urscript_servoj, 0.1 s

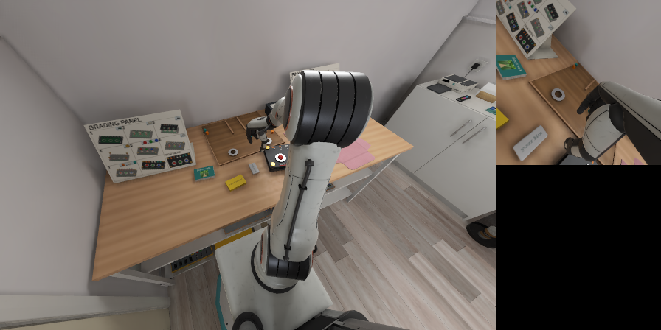R joints 29 13 115 38 40 -94, 582 -170 109, -1 -1 -100, 95 30 -2, 42, tips 22 23 176, 21 111 178, 8 62 105, -14 57 93, -30 55 84. Torso joints 471. Base. Camera 11 126 732, 58 -25 -78, -40 -92 0
servoj([0.5118, 0.2276, 2.0151, 0.6634, 0.7034, -1.6432])
rq_move(177)
set_thumb([0.022, 0.023, 0.176])
set_index([0.021, 0.111, 0.178])
set_middle([0.008, 0.062, 0.105])
set_ring([-0.014, 0.057, 0.093])
set_little([-0.030, 0.055, 0.084])
set_torso([0.471])
set_base([0.000, 0.000, 0.0000])

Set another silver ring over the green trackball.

servoj([0.4363, 0.2943, 1.9384, 0.6731, 0.7601, -1.7224])
set_little([-0.031, 0.055, 0.084])
set_base([0.000, 0.000, 0.0003])
